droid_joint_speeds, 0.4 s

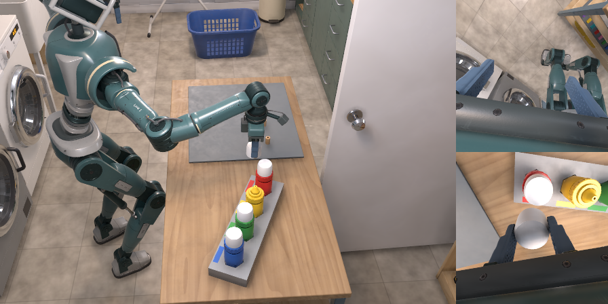R joints 89 91 -72 77 -95 108 19, 334 -632 1015, -2 -1 -100, -56 -83 2, 46. L joints 132 87 -99 126 -68 115 -137, 286 366 1077, 1 0 -100, 0 -100 0, 110. Torso joints 355. Base. Camera -344 -1505 2017, 40 61 -68, 83 -55 0

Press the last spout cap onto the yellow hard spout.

[-0.05, 0.04, 0.09, -0.65, -0.21, -0.06, -0.72, 0.62, 0.00, 0.00, 0.00, 0.00, 0.00, 0.00, 0.00, 0.00, 0.000, 0.000, 0.000, 0.000]
